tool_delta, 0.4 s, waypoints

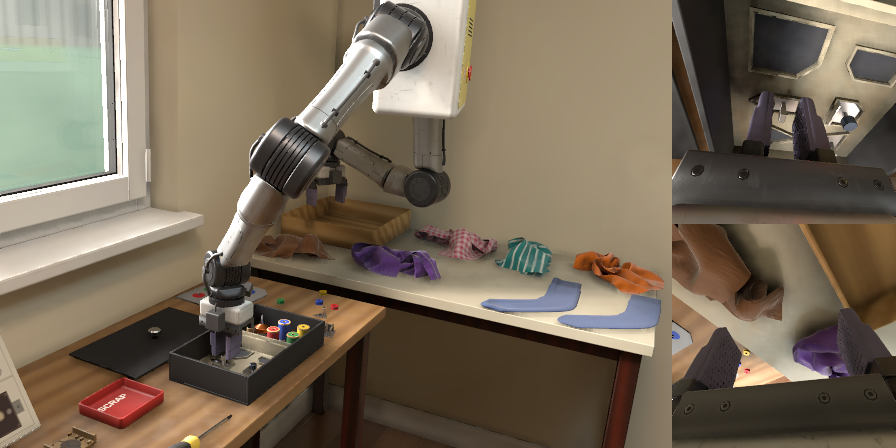R -3 440 1904, -1 100 0, 79 1 61, 94. L -184 599 1218, 0 100 0, 90 0 -44, 22. Base. Camera 638, 2 26 97, 100 -6 0

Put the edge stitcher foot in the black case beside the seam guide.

R500500500 L522501452500499503510 B500500500
